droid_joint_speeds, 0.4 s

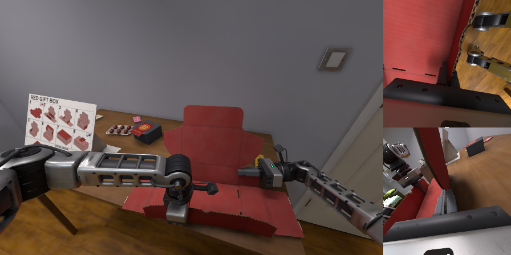R joints 31 44 -38 66 -40 73 -85, 488 -200 70, 15 98 -13, 95 -18 -26, 2. L joints 75 19 -97 105 -107 81 -13, 356 14 24, -1 -2 -100, -98 19 0, 3. Torso joints 380. Base. Head -2 32. Camera 129 -3 494, 85 -3 -53, -4 -100 0

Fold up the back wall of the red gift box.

[-0.08, -0.01, 0.06, 0.01, 0.02, -0.01, -0.21, 1.00, 0.00, -0.04, -0.03, -0.02, -0.02, 0.03, 0.03, 1.00, 0.000, 0.000, 0.000, 0.000, 0.00, 0.00]
